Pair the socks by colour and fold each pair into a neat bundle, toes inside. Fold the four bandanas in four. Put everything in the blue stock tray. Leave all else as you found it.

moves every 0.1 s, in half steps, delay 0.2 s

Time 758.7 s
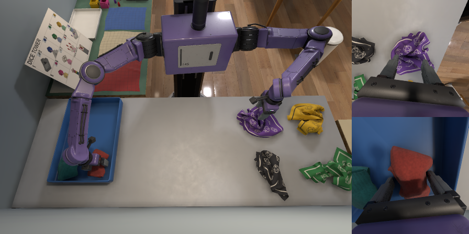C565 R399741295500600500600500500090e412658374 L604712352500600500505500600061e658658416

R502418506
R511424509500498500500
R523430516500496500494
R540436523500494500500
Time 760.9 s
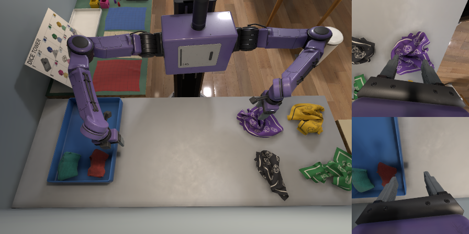C565 R429710311500600500599500512070e405644390 L604712352500600500505500600061e658658416

Re498472494 Le502470499
Re498468494 Le502464499
Re498464494 Le502460499
Re499462491 Le501458497
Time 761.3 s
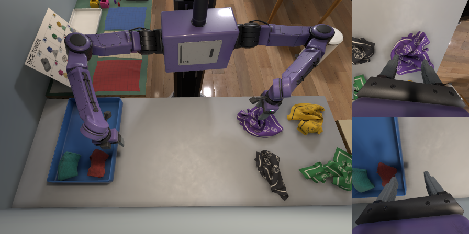C565 R429710311500600500599500512070e405639389 L604712352500600500505500600061e659654416

Re499462491 Le501456497
Re500462490 Le499456496
Re500462490 Le499458496
Re500464490 L500498500e499460496
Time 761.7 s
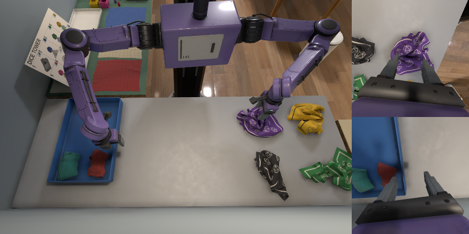C565 R429710311500600500599500512070e405633388 L604712352500600500505500600061e659647415

R500498500e502468492 Le499464496
Re502474492 Le499470496
Re501480494 Le501478497
hold
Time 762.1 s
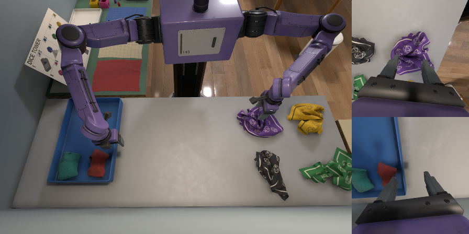C565 R429710311500600500599500512070e405628386 L604712352500600500505500600061e658641414

L500498500
hold
hold
L511500509499500503500
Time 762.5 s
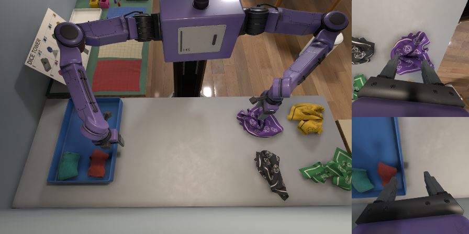C565 R429710311500600500599500512070e405626386 L604712352500600500505500600061e658639414

L523502518499500506496
L540506533498500508500
L551510545500502510500
L559518554501502509500
L561522560501500509495
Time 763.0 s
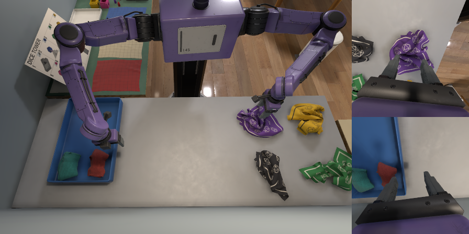C565 R429710311501600500599499512070e405626386 L608713355497600500505501600057e660643423

L558526562
L553530563501500504496
L547534565
L543538565500500500497
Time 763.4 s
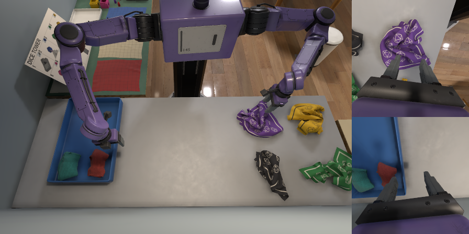C565 R429710311500600500599499512070e405626386 L618716365492600500505501600047e660652441

L537542567501500497500
L534548567500500493497
L528552566500500490500
L524554559501500487500
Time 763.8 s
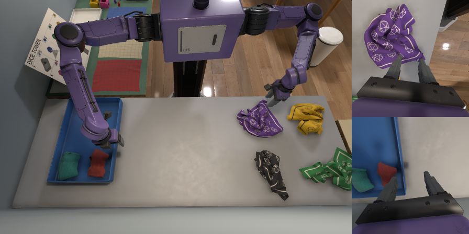C565 R429710311500600500599500512070e405626386 L625723375492600499505501600041e656657456

L518548551501500487500
L512540538500500490500
L507524524
L502512513
